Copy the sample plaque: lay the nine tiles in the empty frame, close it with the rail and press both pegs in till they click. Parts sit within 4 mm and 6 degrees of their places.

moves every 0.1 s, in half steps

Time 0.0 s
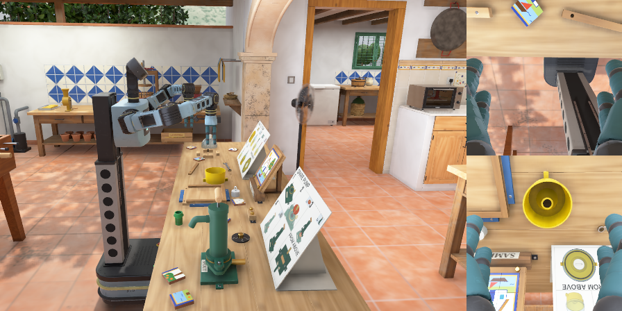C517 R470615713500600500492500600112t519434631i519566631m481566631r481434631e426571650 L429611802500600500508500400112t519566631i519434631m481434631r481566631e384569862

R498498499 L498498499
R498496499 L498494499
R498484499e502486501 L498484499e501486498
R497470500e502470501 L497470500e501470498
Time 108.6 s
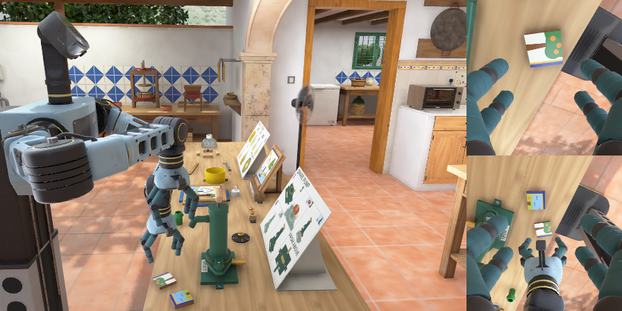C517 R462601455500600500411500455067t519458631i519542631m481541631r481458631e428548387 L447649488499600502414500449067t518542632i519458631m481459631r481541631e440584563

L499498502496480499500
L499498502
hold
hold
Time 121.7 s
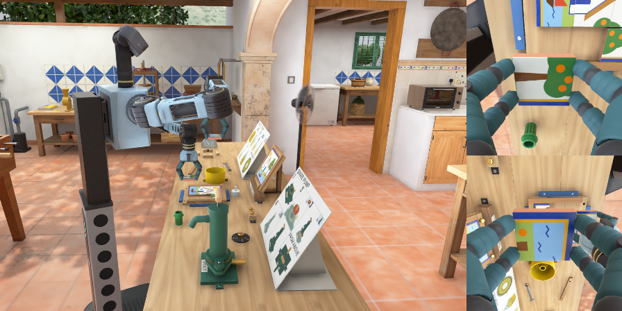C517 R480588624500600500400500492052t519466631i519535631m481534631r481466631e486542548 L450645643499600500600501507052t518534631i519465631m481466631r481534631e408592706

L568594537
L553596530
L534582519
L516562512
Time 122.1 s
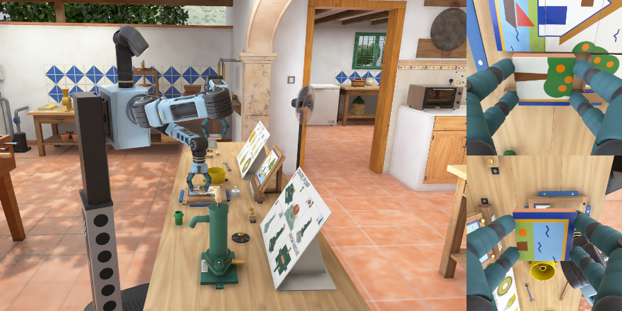C517 R480588624500600500400500492052t519466631i519535631m481534631r481466631e486542548 L460661648498600500600501508052t518534631i519465631m481466631r481534631e408594703

L505536504
L499516502
hold
hold
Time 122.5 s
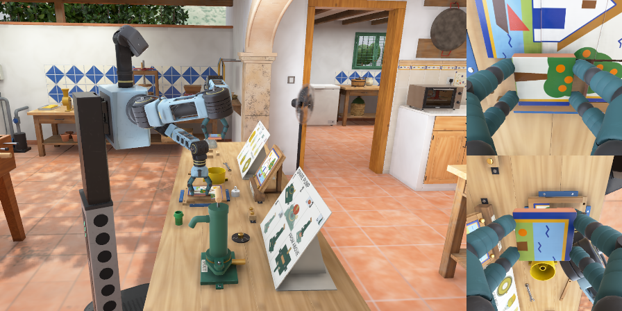C517 R480588624500600500400500492052t519466631i519535631m481534631r481466631e486542548 L460664648499600500600501508052t518534631i519465631m481466631r481534631e408596702

hold
L498500499498500499500
L500500494496500499500
L498500490494500498500
L499500489494500498500
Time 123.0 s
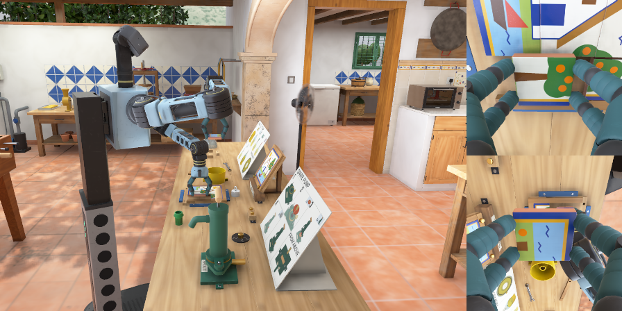C517 R480588624500600500400500492052t519466631i519535631m481534631r481466631e486542548 L460665647500600499600500508052t518534631i519465631m481466631r481534631e408596702

L498502487494500498500t500490499i500518496
L498502487493500499500
L499504492492500501500
L500506497492500501500
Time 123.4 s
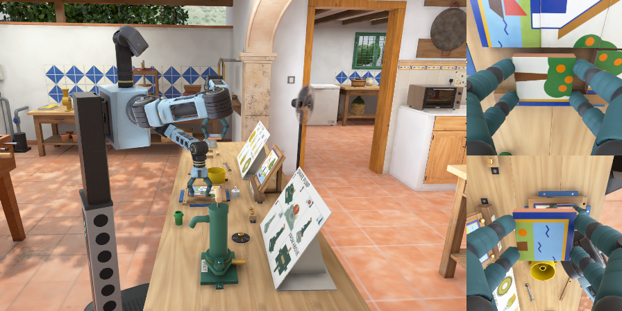C517 R480588624500600500400500492052t519466631i519535631m481534631r481466631e486542548 L460665645501600494600500508052t518534631i519466631m481466631r481534631e407597702

L499508502491500498500
L497510503493500499500
L496508505
L496504507497500500500
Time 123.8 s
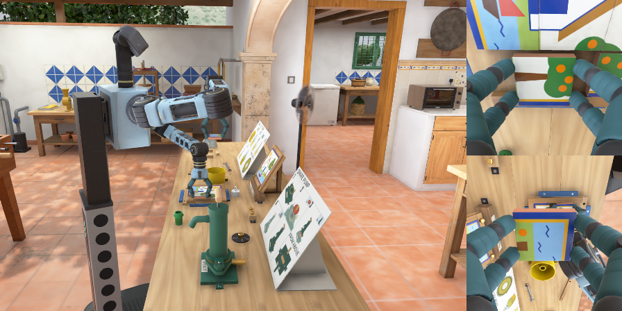C517 R480588624500600500400500492052t519466631i519535631m481534631r481466631e486542548 L461667645501599490600500508052t518534631i519466631m481466631r481534631e406598703

L496504507503500500500
L497506503508500499500
L497510497513500500500
L498512496513500500500
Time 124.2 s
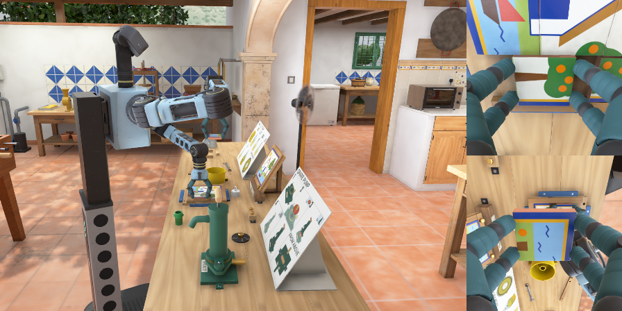C517 R480588624500600500400500492052t519466631i519535631m481534631r481466631e486542548 L460668645501600494600500508052t518534631i519466631m481466631r481534631e407598702

L498512496513500500500
hold
L497502500506500500500
hold
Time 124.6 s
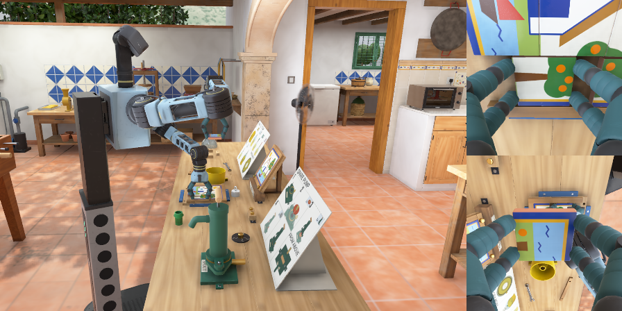C517 R480588624500600500400500492052t519466631i519535631m481534631r481466631e486542548 L460670645500600500600500508052t518534631i519466631m481466631r481534631e408598699

hold
L500502500t500492499i500513498m500513498r500487498
Lt500497500i500504500m500504500r500496500
Lt500501500i500499500m500499500r500501500
L500500500500500497500t500503500i500497500m500497500r500503500
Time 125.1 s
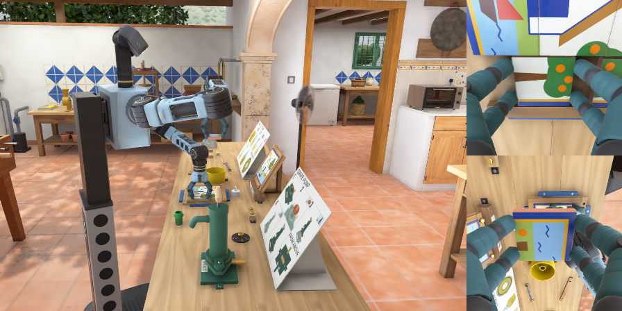C517 R480588624500600500400500492052t519466631i519535631m481534631r481466631e486542548 L461670645500600500600500508055t518535631i519464631m481464631r481535631e409598699

L499496502500500487500t500505500i500496500m500496500r500505500
L499490502501500477500
L506486502501500472500
L514488502501500472500
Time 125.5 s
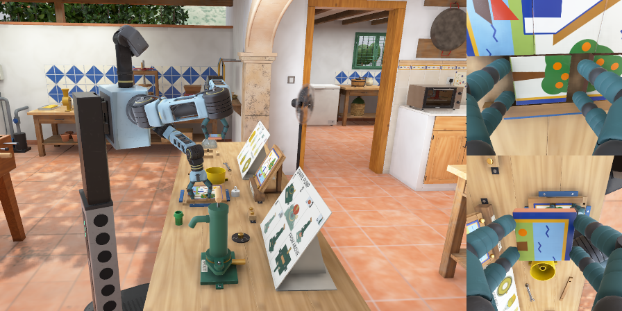C517 R480588624500600500400500492052t519466631i519535631m481534631r481466631e486542548 L462668645513599501599487508062t518539631i519460631m481461631r481539631e406598702

L526492501
L528496501501500490500
L526498501
L519498503
